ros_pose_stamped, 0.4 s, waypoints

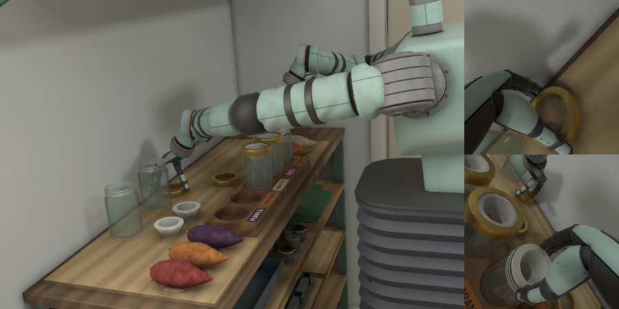R 437 -194 143, -1 3 -100, 94 34 0, 60, tips 13 4 105, 17 77 106, 4 76 106. L 679 21 28, 0 0 -100, -100 1 0, 78, tips 13 7 104, 18 -83 106, 3 -84 105. Base. Camera -17 1247 539, 37 -88 -30, -93 -36 -9
right_pose: {position: {x: 0.4375, y: -0.1938, z: 0.1425}, orientation: {x: -0.576, y: -0.817, z: -0.007, w: 0.013}}
right_gripper: {position: 0.0601}
right_thumb: {thumb_x: 0.0130, thumb_y: 0.0039, thumb_z: 0.1047}
right_index: {index_x: 0.0173, index_y: 0.0768, index_z: 0.1056}
right_middle: {middle_x: 0.0039, middle_y: 0.0764, middle_z: 0.1055}
left_pose: {position: {x: 0.6787, y: 0.0213, z: 0.0276}, orientation: {x: -0.704, y: 0.710, z: 0.001, w: 0.001}}
left_gripper: {position: 0.0782}
left_thumb: {thumb_x: 0.0128, thumb_y: 0.0071, thumb_z: 0.1040}
left_index: {index_x: 0.0181, index_y: -0.0829, index_z: 0.1057}
left_middle: {middle_x: 0.0034, middle_y: -0.0844, middle_z: 0.1053}
base: {forward: 0.0000, left: 0.0000, turn_left: 0.000}

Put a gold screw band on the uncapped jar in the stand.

right_pose: {position: {x: 0.4372, y: -0.1933, z: 0.1420}, orientation: {x: -0.576, y: -0.817, z: -0.008, w: 0.013}}
right_gripper: {position: 0.0632}
right_thumb: {thumb_x: 0.0129, thumb_y: 0.0019, thumb_z: 0.1046}
right_index: {index_x: 0.0172, index_y: 0.0793, index_z: 0.1053}
right_middle: {middle_x: 0.0036, middle_y: 0.0785, middle_z: 0.1053}
left_pose: {position: {x: 0.6786, y: 0.0215, z: 0.0260}, orientation: {x: -0.704, y: 0.711, z: 0.000, w: 0.003}}
left_gripper: {position: 0.0570}
left_thumb: {thumb_x: 0.0127, thumb_y: -0.0127, thumb_z: 0.1070}
left_index: {index_x: 0.0171, index_y: -0.0705, index_z: 0.1077}
left_middle: {middle_x: 0.0034, middle_y: -0.0780, middle_z: 0.1053}
base: {forward: 0.0000, left: 0.0001, turn_left: 0.000}
